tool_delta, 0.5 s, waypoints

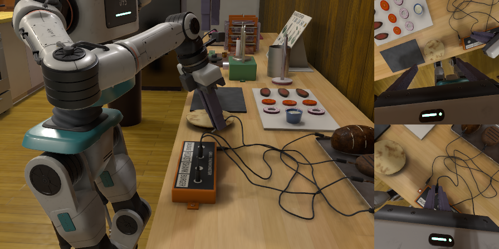R 78 336 871, 35 92 18, 46 0 -89, 10. L 68 120 1113, 0 100 0, -25 0 -97, 128. Base. Camera 438, 0 36 93, 100 0 0

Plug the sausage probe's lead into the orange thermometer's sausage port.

R478488487505543493490 L500500500500500500500
